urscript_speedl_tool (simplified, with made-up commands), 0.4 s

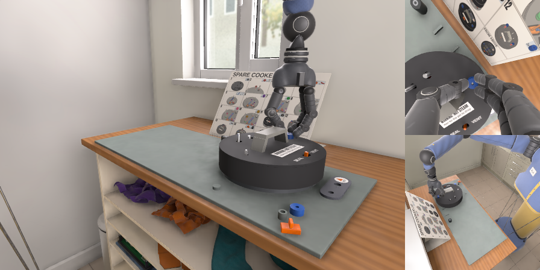R 240 174 673, 0 100 0, 100 0 5, 10, tips 0 -19 175, 15 12 176, -15 15 178. Base. Camera 278, 0 27 96, 100 1 0

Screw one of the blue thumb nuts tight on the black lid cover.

speedl(in_tool([-0.003, 0.001, -0.007, 0.00, -0.01, 0.04]), a=5)
rq_move(255)
set_thumb([0.000, 0.000, 0.000])
set_index([0.000, 0.000, 0.000])
set_middle([0.000, 0.000, 0.000])
set_base([0.000, 0.000, 0.000])
